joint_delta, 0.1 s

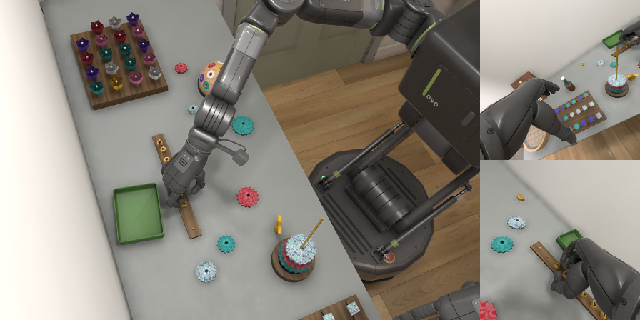R joints 111 32 -119 70 -87 36 -144, 699 -185 31, 0 14 -99, 99 14 2, 10, tips 17 29 106, 18 65 107, 7 43 74, -10 40 66, -22 39 60. L joints 116 57 -68 95 88 -89 29, 534 277 293, -2 -8 -100, -98 20 0, 96, tips 15 12 123, 21 -106 124, 4 -106 125, -13 -107 122, -28 -104 102. Torso joints 183. Camera 901 168 978, -34 -34 -88, -82 56 9

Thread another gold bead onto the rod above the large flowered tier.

R499498501496501500498501t500499500i500500500m500501500r500500500l500500500 L500500500499500500500500
